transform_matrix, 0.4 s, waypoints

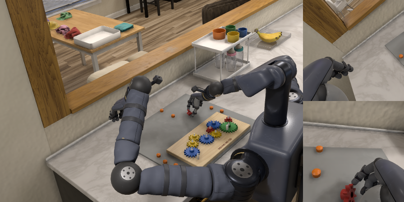R 611 -378 33, 28 30 -91, 80 -60 4, 28, tips 15 17 124, 15 77 125, 6 43 74, -10 40 66, -22 39 59. L 540 159 320, 0 0 -100, -99 13 0, 96, tips 15 12 123, 21 -106 124, 4 -106 125, -13 -107 122, -28 -104 102. Base. Camera -274 998 1109, 55 -66 -52, -80 -59 -10
right matrix: 0.540 0.795 0.275 0.611 0.738 -0.605 0.299 -0.378 0.404 0.041 -0.914 0.033; gripper: 0.028; thumb: 0.015 0.017 0.124; index: 0.015 0.077 0.125; middle: 0.006 0.043 0.074; ring: -0.010 0.040 0.066; little: -0.022 0.039 0.059
left matrix: -0.134 -0.991 0.004 0.540 -0.991 0.134 -0.002 0.159 0.002 -0.004 -1.000 0.320; gripper: 0.096; thumb: 0.015 0.012 0.123; index: 0.021 -0.106 0.124; middle: 0.004 -0.106 0.125; ring: -0.013 -0.107 0.122; little: -0.028 -0.104 0.102
base: 0.000 0.000 0.000

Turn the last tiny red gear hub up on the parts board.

right matrix: 0.574 0.819 -0.007 0.613 0.815 -0.572 -0.089 -0.376 -0.077 0.045 -0.996 0.033; gripper: 0.029; middle: 0.006 0.043 0.075; little: -0.021 0.038 0.059
left matrix: -0.134 -0.991 0.004 0.540 -0.991 0.134 -0.003 0.159 0.002 -0.004 -1.000 0.320
